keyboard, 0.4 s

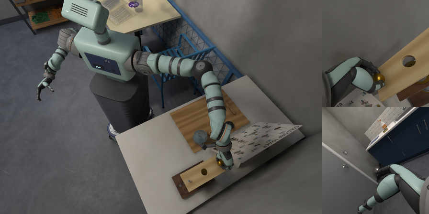R -681 918 573, 49 10 -87, -85 28 -44, 81, tips 13 -10 103, 18 89 104, 3 90 105. L 296 814 155, -1 100 1, -59 -2 81, 18, tips 15 -25 104, 20 -55 105, 5 -55 105. Base. Camera 1115, 2 88 48, 100 -3 0

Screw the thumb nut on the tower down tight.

L> d2 r3 k1 e45 x13 thumb -2 10 4 index 0 -3 1 middle 0 -3 2
